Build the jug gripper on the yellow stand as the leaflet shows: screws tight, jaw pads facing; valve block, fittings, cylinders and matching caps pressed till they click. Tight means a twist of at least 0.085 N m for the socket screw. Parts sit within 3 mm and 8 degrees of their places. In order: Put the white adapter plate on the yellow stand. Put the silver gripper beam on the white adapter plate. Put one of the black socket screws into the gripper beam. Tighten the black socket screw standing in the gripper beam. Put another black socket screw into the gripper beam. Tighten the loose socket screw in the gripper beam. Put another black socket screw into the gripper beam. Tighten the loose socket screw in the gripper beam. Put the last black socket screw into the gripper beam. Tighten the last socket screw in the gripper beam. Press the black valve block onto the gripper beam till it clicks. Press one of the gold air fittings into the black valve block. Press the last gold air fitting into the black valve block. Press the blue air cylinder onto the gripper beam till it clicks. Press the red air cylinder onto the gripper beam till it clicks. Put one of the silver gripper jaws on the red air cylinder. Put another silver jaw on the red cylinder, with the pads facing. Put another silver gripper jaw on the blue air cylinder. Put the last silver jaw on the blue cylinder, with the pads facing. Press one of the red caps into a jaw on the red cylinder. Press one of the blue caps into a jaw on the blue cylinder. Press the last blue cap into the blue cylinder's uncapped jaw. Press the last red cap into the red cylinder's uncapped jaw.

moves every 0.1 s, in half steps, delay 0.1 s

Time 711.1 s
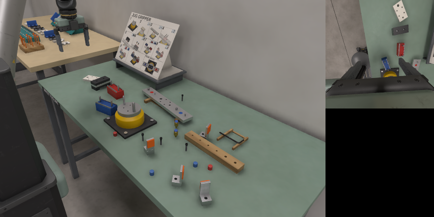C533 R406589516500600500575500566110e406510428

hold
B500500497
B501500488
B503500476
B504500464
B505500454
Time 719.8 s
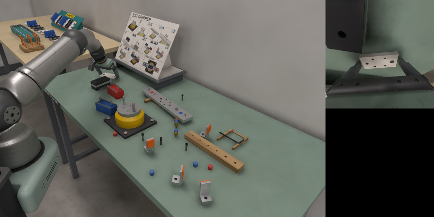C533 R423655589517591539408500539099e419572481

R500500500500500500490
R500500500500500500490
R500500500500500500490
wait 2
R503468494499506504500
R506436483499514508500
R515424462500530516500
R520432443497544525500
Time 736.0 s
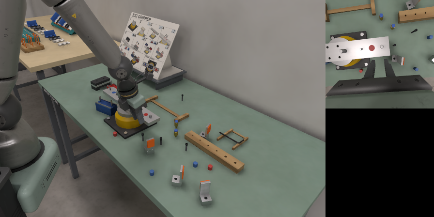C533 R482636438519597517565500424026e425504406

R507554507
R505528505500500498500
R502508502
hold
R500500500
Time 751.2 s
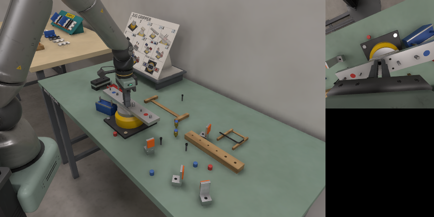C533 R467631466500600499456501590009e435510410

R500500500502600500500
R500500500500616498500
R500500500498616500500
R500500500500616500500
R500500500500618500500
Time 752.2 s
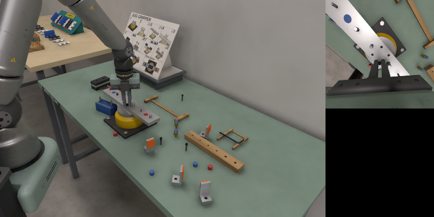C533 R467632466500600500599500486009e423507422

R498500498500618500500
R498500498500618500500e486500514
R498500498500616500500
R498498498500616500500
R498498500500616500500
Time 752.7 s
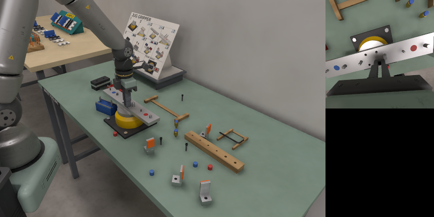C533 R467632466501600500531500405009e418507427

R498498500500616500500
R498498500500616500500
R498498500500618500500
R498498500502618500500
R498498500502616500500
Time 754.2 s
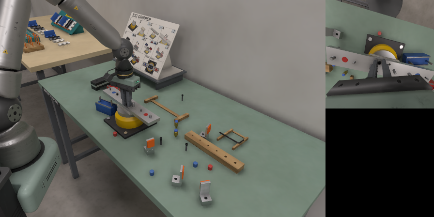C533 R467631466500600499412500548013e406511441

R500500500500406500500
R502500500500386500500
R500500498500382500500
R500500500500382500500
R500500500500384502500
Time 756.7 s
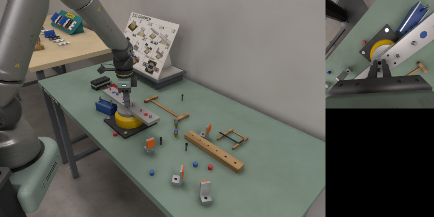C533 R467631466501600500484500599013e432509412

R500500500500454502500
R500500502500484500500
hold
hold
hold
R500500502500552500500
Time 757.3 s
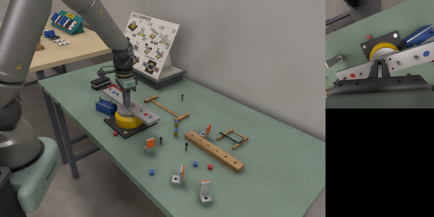C533 R467631466500600499455501589009e434509410

R500500502500602500500
R500500502500616498500
R500500500500616498500
R500500500500616498500
R500500500500618500500e484498516
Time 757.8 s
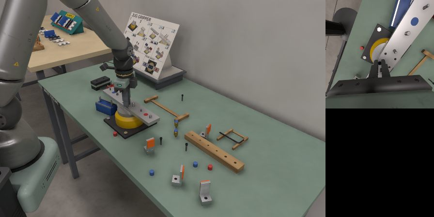C533 R467631466500600500535500594009e429508415

R500500500500618500500
R500500498500618500500
R500500498500618500500
R500500498500618500500
R498500498500616500500
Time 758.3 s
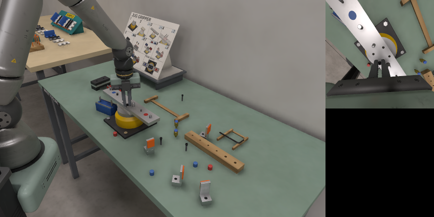C533 R467631466500600500600500497009e423507421

R498500498500616500500
R498500498498618500500
R498500498498618500500
R496500499500618500500
R496500499500616500500
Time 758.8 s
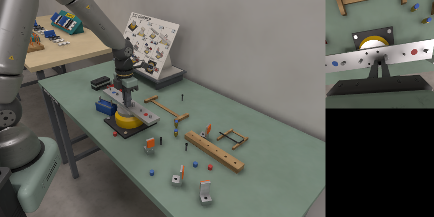C533 R467631466500600500551499414009e419507426

R496500499500616500500
R496500501500618502500
R496500501500618502500
R496500501500616500500e484502516
R496500503500616500500
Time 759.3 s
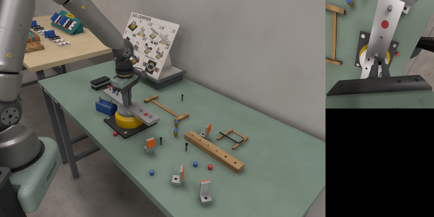C533 R467632466500600499436500423009e413508433

R496500503502618500500
R496500503502616500500
R498500502500614500500
R498500502500602500500
R498500502500582500510
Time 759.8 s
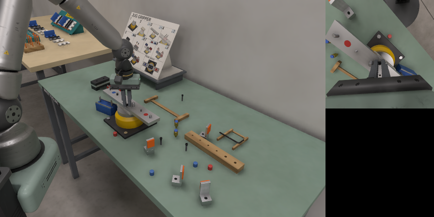C533 R467632466500600499403500522009e407510439

R498498502500546500504
R500500502500514500500
hold
R500500500500492500500
R500500498500450500500
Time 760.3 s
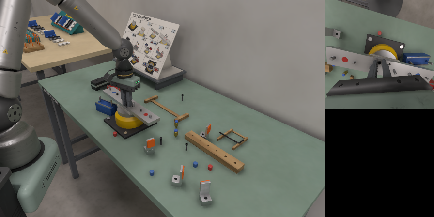C533 R467631466500600500413500549013e406511441

R500500500500406500500
R500500500500386500500
R500500500500382500500
R500500500500382500500
R500500500500384500500
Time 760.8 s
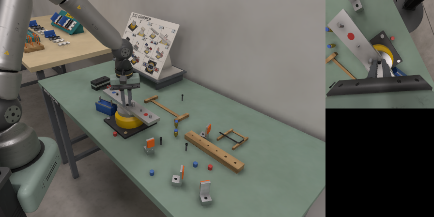C533 R467632466500600499405500470013e410509435

R500500498500384500500
R500500500500382502500
R500500500500382502500
R500500500500382500500
R500500500500384500500
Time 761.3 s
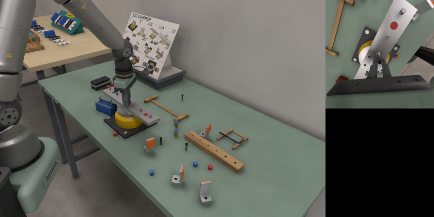C533 R467632466500600500497500400013e417507428

R500500500498384500500
R500500500498382500500e523498477
R500500500500382500500
R502500500500384502500
R500500500500384500500
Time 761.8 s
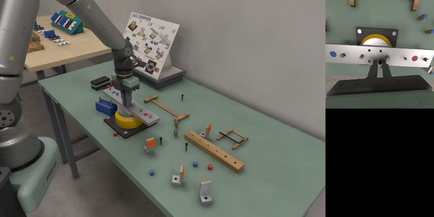C533 R467632466500600500583499444013e422507423

R500500500500384500500
R500500498500382500500
R500500500500382500500
R498500500500384500500
R498500500498384500500
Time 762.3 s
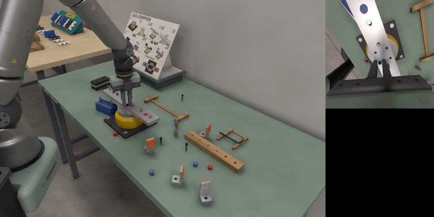C533 R467631466500600500587500550013e426507418

R500500500498382500500
R502500500500382502500
R500500500500386502500
R500500500500400500500
R500500500500418500487
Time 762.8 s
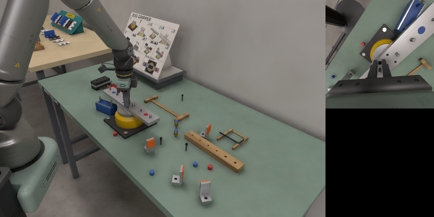C533 R467631466500600499484501599013e433509412

R500500500500452500500
hold
hold
hold
hold
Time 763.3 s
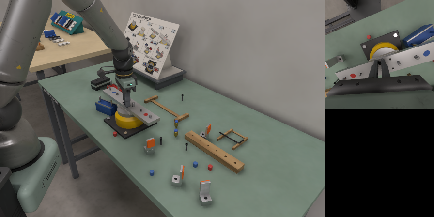C533 R467631466500600499456501590009e434509410

R500500502500550500500
R500500502502600500500
R500500500502616500500
R500500500500618500500
R500500500500618500500
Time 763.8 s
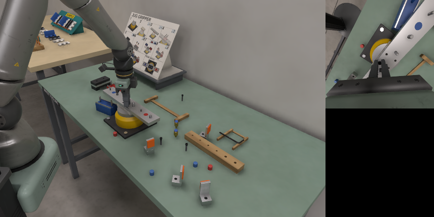C533 R467631466500600500536500593009e430508415

R500500500500616500500
R500500500500618500500e484498516
R500500498498618500500
R500500498498616500500
R500500498500616500500
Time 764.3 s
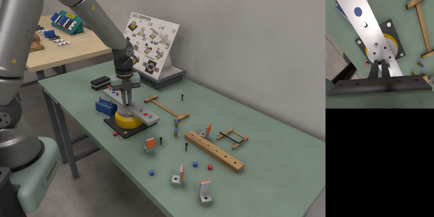C533 R467631466500600500598500520009e426507419

R498500498500618500500
R498500498500618500500
R498500498500618500500
R498500498500616500500
R498500498500616502500
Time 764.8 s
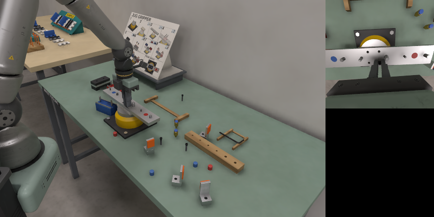C533 R467632466501600500551500414009e419507426

R496500499500618502500
R496500501500618500500
R496500501500616500500
R496500501500616502500e486504516
R496500501500618502500
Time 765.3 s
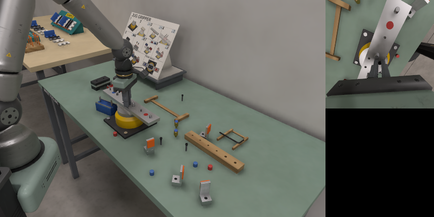C533 R467632466501600500455500411009e415508430

R496500501500618500500
R496498503500616500500
R498498502500616500500
R498498502502614500500
R498498502502602500500
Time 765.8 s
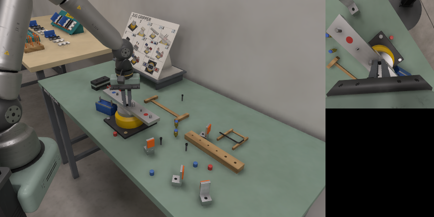C533 R467632466500600500401500513009e408510438

R498498502500582500510
R498498502500548500504
R500500500500508500500
R502502498500452500500
R500500500500404500500
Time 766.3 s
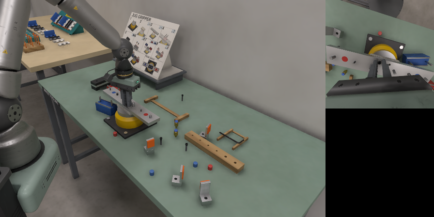C533 R467632466500600500406500535013e407510440

R500500500500386500500
R500500500500382500500
R500500500500382500500
R500500500500382500500
R500500500498384500500
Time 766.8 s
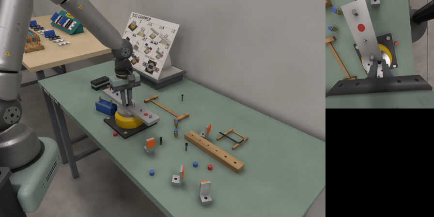C533 R467632466500600500427500432013e412508433

R500500500498384500500
R500500500500382502500
R500500500500382502500e526496472
R500500500500384500500
R500500498500384500500
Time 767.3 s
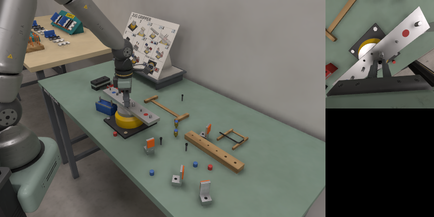C533 R467631466500600500519500402013e417507428

R500500500500382500500
R500500500500382500500
R500500500498384500500
R500500500498384500500
R500500500500384502500
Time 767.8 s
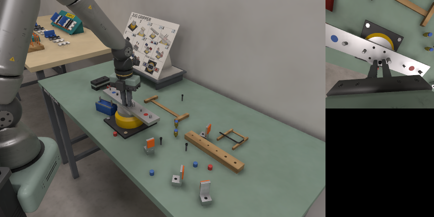C533 R467632466501600499599499485013e423507421

R500500500500384502500
R500500500500382500500
R500500500500382500500
R500500500500384500500
R500500500500384500500
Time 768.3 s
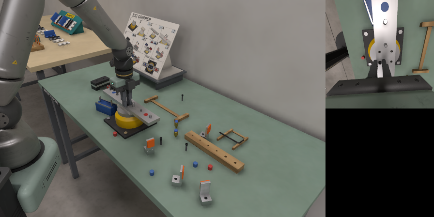C533 R467631466500600500565500576013e427508417

R500500500500382500500
R500500500500386500500
R500500500500400500500e525508474
R500500500500418500487
R500500500500452500500
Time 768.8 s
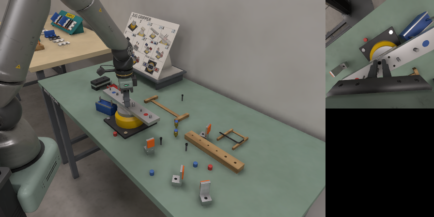C533 R467631466500600500462500593009e434509410

hold
hold
hold
hold
R500500500500550502500
R500500500500600500500
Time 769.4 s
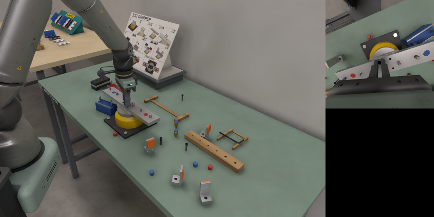C533 R467631466500600500460501592008e434509410

R500500500500616500500
R500500500500616500500
R500500500500618500500
R500500500500618498500
R500500500500618498500
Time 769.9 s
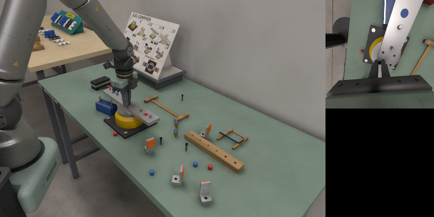C533 R467631466500600500564500576008e427508417

R500500500500616500500
R498500500500616500500
R498500500500618500500
R498500498500618500500
R498500498500616500500
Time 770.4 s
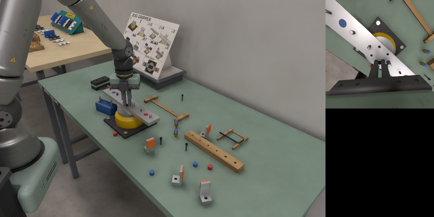C533 R467632466501600500597499475008e422507423

R498500500500616500500
R498500500500616500500
R498500500500618500500
R498500500500618500500
R498500500502618500500
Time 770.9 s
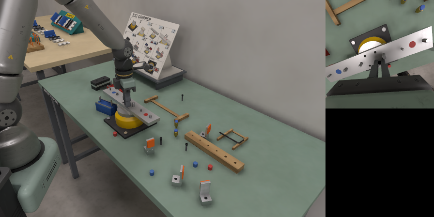C533 R467632466501600499531499405008e418507427

R498500500502618500500e488500514
R500500500500618500500
R500500500500618500500
R500500500500616500500
R500500498500616500500
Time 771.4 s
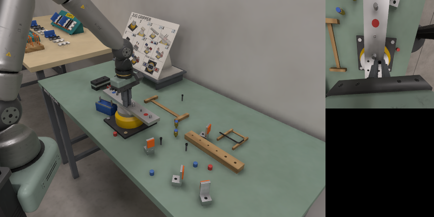C533 R467632466500600500420500439009e412508434

R500500498500618500500
R498500498500616498500
R498500500500602500500
R498500500500582500500
R498500500500548500500
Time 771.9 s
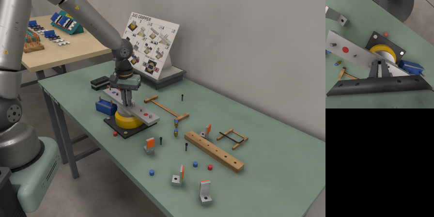C533 R467631466500600500407500537008e406510440

hold
hold
R498500500500500500510
R498500500500500500506
hold
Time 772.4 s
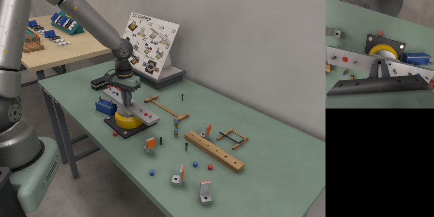C533 R467631466501600500413501550018e405511441

hold
hold
hold
R505474503500496500500
R511448509500488500500
R530448524502466498500
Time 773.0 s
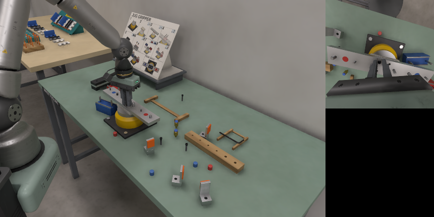C533 R467627467501600500412500548014e404509438

R546464540501444494512
R555482547499434494500
R557494549499430492500
R560506552501430492500
R559512550501430492500
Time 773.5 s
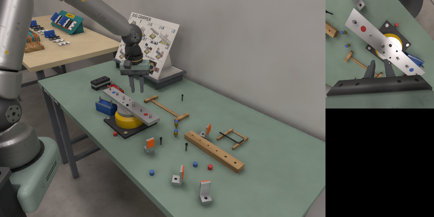C533 R479621477505600501400505500026e410511440

R559518548499428490500
R559520550497430490500
R557522551497430490500
R557524549497430490500
R557526549496432488500
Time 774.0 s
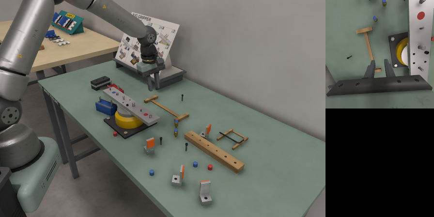C533 R497626492511599505427512432026e426523448

R557528551494432489500
R557528549492432489500
R557530549492432489500
R557532549492432487500
R557534549492434487500
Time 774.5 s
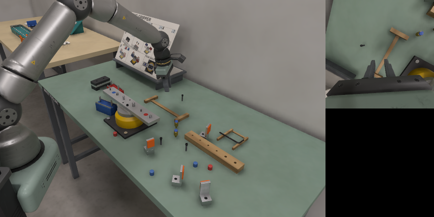C533 R511633504517598507479511403026e437534452

R555534547492434487500
R553536545490438487500
R543532534492450489500
R530524524495466493500
R514512512497482496500
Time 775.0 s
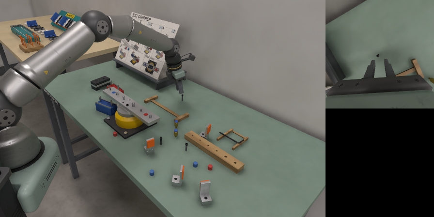C533 R525643517522597510537501407026e449551456

hold
hold
hold
R503514504
R507526505
